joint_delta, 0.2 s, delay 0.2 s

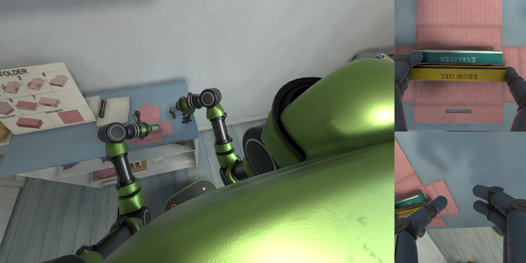R joints 9 -3 132 51 -88 137, 476 -153 61, 23 29 -93, -57 -73 -37, 33, tips 0 -26 145, 12 24 147, -12 24 147. L joints -16 5 120 41 -97 87, 523 17 29, 50 -16 -85, -38 -92 -5, 110, tips 0 66 145, 12 -56 148, -12 -68 146. Torso joints 488. Base. Camera 87 -33 674, 40 -23 -89, -51 -86 0

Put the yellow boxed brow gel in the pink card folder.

R499502498499500501499t500500500i500500500m500500500 L502497489502507494511t500507500i500491500m500494500 B500500500
